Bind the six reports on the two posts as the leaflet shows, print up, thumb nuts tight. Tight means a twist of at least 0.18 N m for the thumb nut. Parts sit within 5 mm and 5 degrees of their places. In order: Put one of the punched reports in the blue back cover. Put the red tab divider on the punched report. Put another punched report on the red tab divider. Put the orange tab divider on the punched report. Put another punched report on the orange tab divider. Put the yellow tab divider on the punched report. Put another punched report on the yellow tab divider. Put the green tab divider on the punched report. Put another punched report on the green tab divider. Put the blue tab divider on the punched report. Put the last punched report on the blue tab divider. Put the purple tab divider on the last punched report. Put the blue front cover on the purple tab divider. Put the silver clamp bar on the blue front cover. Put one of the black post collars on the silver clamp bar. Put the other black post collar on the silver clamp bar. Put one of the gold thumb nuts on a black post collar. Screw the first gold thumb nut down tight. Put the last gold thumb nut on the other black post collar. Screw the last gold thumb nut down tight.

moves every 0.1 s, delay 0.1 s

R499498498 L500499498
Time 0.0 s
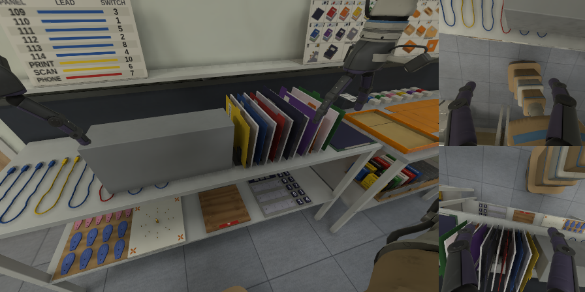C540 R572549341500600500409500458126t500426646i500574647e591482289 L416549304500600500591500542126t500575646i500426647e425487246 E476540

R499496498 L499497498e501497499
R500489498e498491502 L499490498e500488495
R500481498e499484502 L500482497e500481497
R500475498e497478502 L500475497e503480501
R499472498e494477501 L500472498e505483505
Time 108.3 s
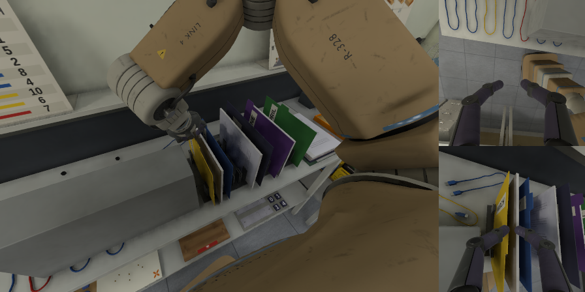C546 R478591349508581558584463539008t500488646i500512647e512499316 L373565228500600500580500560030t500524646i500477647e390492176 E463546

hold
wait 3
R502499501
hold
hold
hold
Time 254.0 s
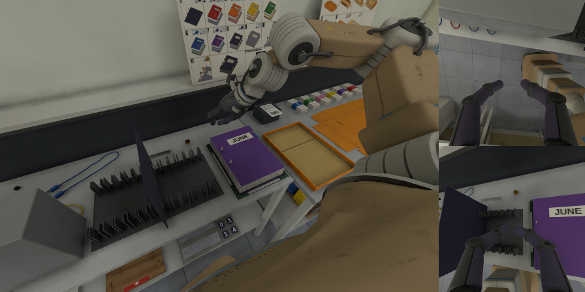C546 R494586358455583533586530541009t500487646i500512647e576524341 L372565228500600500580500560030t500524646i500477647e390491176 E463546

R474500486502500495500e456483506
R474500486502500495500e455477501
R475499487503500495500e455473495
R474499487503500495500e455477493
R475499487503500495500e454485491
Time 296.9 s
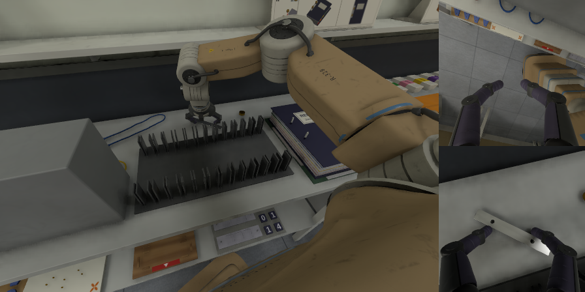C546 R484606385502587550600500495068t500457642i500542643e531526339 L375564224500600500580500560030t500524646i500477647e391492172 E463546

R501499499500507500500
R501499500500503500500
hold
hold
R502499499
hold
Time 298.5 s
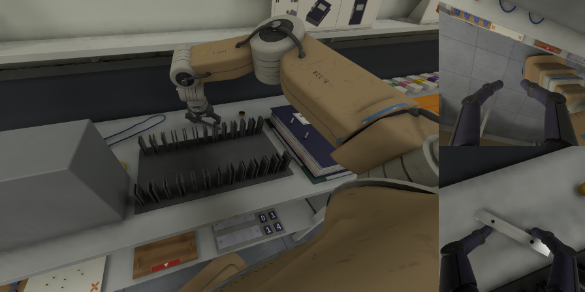C546 R484606385504587550600500493068t500457642i500542643e531525338 L375565224500600500580500560030t500524646i500477647e391493172 E463546

R503494500500484501500t500503497i500498497
R502494500500483500500t500504500i500495500
R502493500500483500500t500502498i500496494
R502492500500483501500t500503496i500498498
R502492500500483501500t500505499i500493499
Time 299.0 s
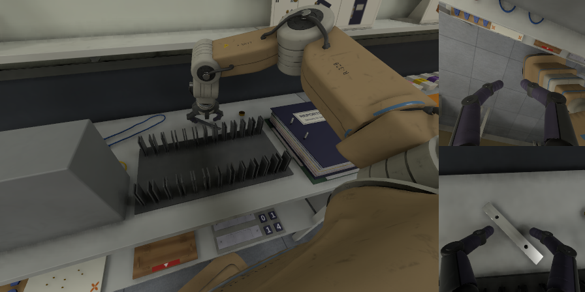C546 R484603385490587549598500521060t500461641i500537641e541523341 L375565224500600500580500560030t500524646i500477647e390493172 E463546

R502492500500483500500t500500499i500497494
R502492500500483500500t500501495
R503494499499483500500t500501495i500500494
R503495500499483500500t500508493i500498496
R503496500499484500500t500508495i500496497
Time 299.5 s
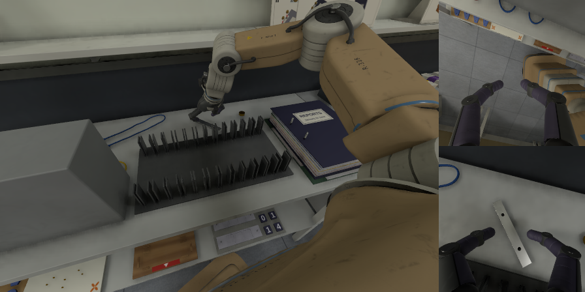C546 R485600385473587542584500554051t500465634i500533633e554521342 L375565224500600500580500560030t500524646i500477647e390493172 E463546

R503496499499484500500t500508496
R503495499499484500500t500505499i500496499
R503495499499483499500t500505500i500495500
R503496500499484499500t500505500i500495500
R502496500499485500500i500495500e503497499
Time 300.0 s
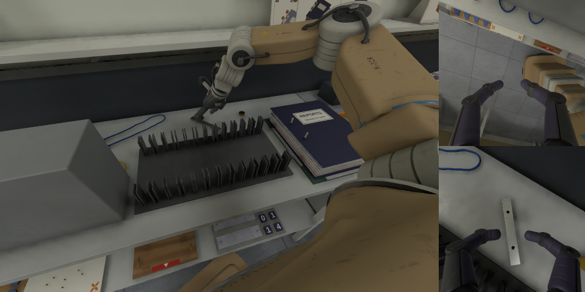C546 R485598385463588530563500577034t500476630i500526631e560521342 L375565224500600500580500560030t500524646i500477647e390493172 E463546

R502497499500491500500i500495500
R501498499500497500500t500498499i500498499
Rt500502498i500493497
Rt500501500i500499500
R501498499t500502500i500496499
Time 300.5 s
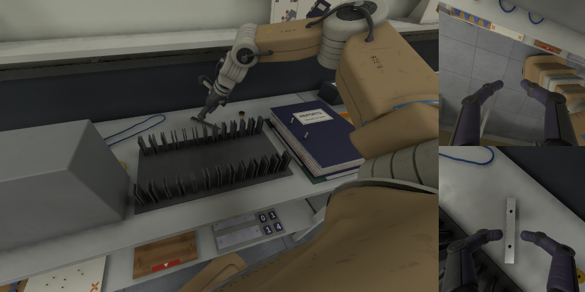C546 R486598385460588525554500584024t500479629i500519629e560520342 L375565224500600500580500560030t500524646i500477647e390493172 E463546

Rt500498501i500502501
Rt500500501i500501501
R500498498t500500501
Ri500501501
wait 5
R498510501500499500500
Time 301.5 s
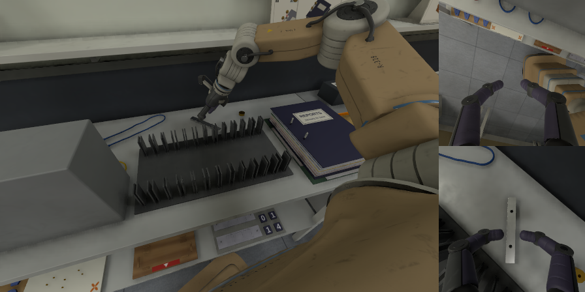C546 R485597385460588526554500584025t500479630i500520631e560520342 L375565224500600500580500560030t500524646i500477647e390493172 E463546

R495521502
R495521502
R498516501
R500510500
R501505499
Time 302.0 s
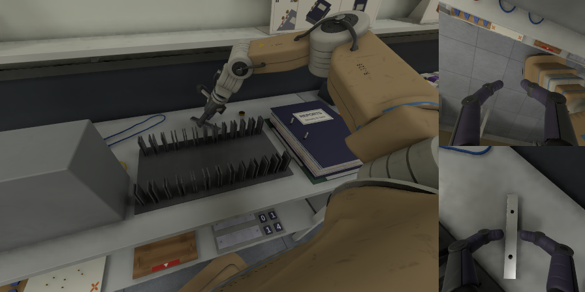C546 R484607386461588525554500584025t500479630i500520631e557525343 L375565224500600500580500560030t500524646i500477647e390493172 E463546

R501502499
hold
hold
Rt500505500i500495500
hold
Rt500504500i500495500
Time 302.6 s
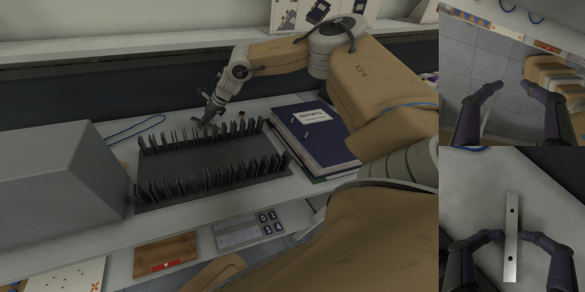C546 R484608386460588525554500584020t500482630i500518631e557526343 L375565224500600500580500560030t500524646i500477647e390493172 E463546

Rt500503500i500495500
Ri500495500
Rt500499500i500499500
Rt500501498i500496497
Rt500504496i500492495
Rt500506496i500490494
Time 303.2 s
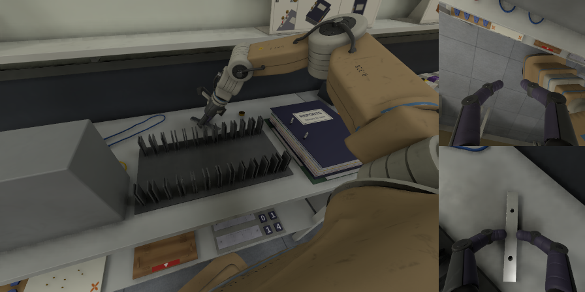C546 R484608386460588525554500584014t500483630i500514631e557526343 L375565224500600500580500560030t500524646i500477647e390493172 E463546

Ri500491495
Rt500507497i500490495
hold
hold
R501493499t500507496i500489494
R502486498500501499500
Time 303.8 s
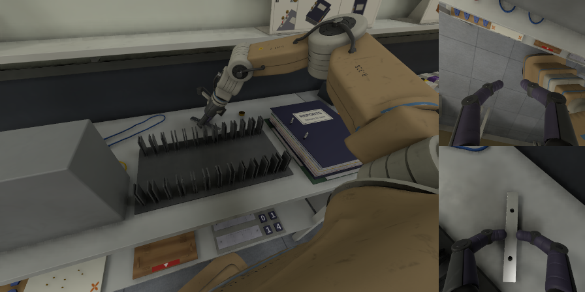C546 R484607386460588525554500584014t500484630i500514631e557526343 L375565224500600500580500560030t500524646i500477647e390493172 E463546

R504478497
R505473496
R505476496
R504481497
R503489497500500500500
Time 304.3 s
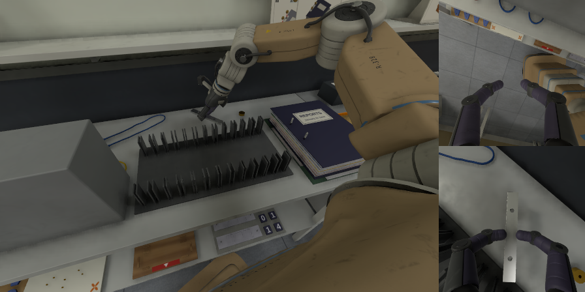C546 R486596384461589526554500584014t500484630i500514631e560520342 L375565224500600500580500560030t500524646i500477647e390493172 E463546

hold
hold
hold
hold
R503477493504503502500
R507456486507506504500
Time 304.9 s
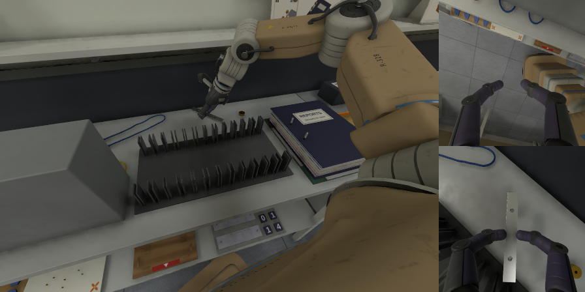C546 R486592383461587528556499583014t500484630i500514631e563518340 L375565224500600500580500560030t500524646i500477647e390493172 E463546

R512450481507509504500
R516456480505511504500
R524469479500516503500
R532483478494520502500e516488490
R536499480490521500500
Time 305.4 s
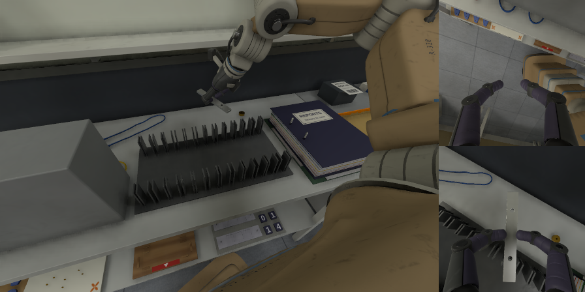C546 R497573373464583541575500566014t500484630i500514631e575510335 L375565224500600500580500560030t500524646i500477647e390493172 E463546

R534509483488520499500
R521508490492513499500
hold
R502499498499501499500
R501499498499500499500
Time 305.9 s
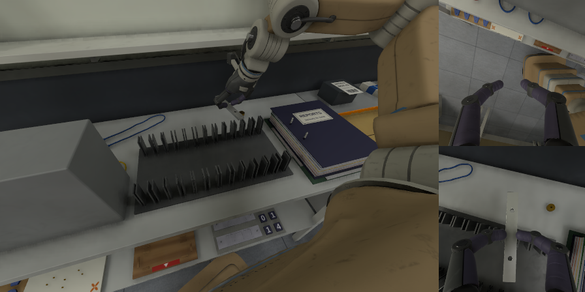C546 R506576369472588538586506550014t500484630i500514631e578510334 L375565224500600500580500560030t500524646i500477647e390493172 E463546

hold
B499499499
B493494490
B482485474
R504498499 B471477459
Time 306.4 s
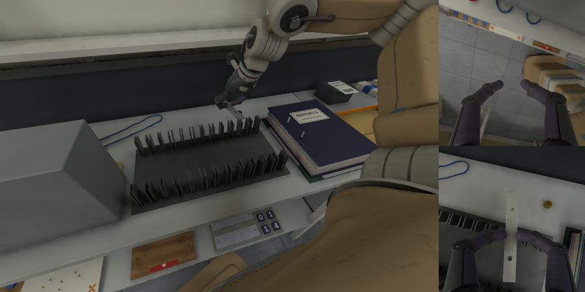C546 R507576368473589538586505550014t500484630i500514631e577509335 L376565224501600500580500560030t500524646i500477647e391493171 E463546

B466473452
B467474454
B474479463
B486488480
hold
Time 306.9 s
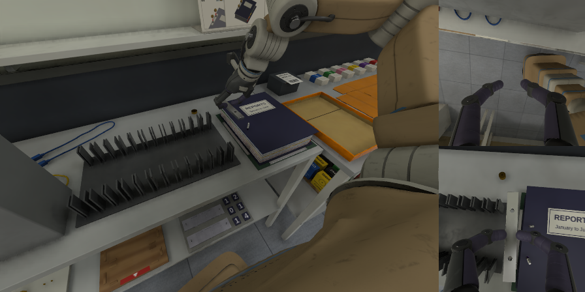C546 R506576369472588538586506550014t500484630i500514631e574510335 L375564224499600500580501560030t500524646i500477647e388493172 E463546

hold
hold
hold
hold
hold
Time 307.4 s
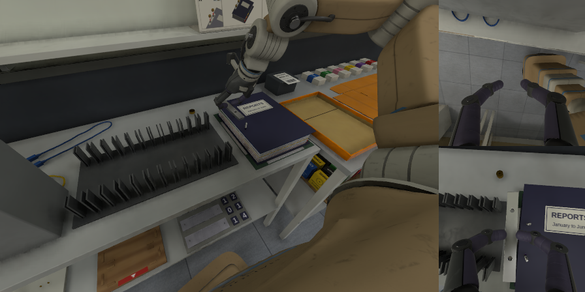C546 R506576369472588538586505550014t500484630i500514631e578510334 L375565224500600500580500560030t500524646i500477647e390493172 E463546

hold
R508506496501503498500
R515512494502505497500
R513510495502504498500
R507505497501502499500
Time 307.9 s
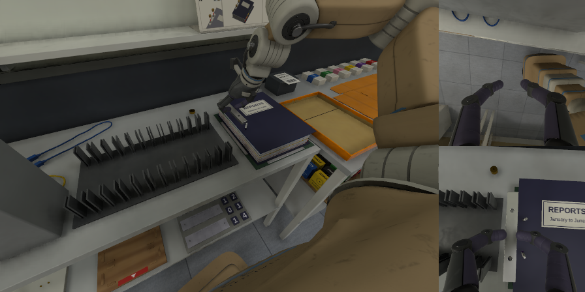C546 R510580367477588541589502546014t500484630i500514631e579511334 L375565224500600500580500560030t500524646i500477647e390493172 E463546

R504502497501501499500
R503501498
R502500499
hold
hold
